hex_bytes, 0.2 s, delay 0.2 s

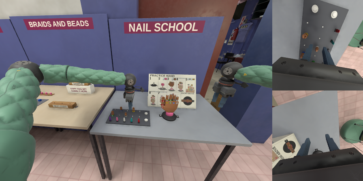R 513 340 520, 0 100 0, -11 0 -99, 53. L -41 423 598, 1 100 1, -8 1 -100, 34. Camera 522, 0 44 90, 100 0 0

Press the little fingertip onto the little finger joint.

80080080080080080085C7AC80E84C7FF7FA810B1B
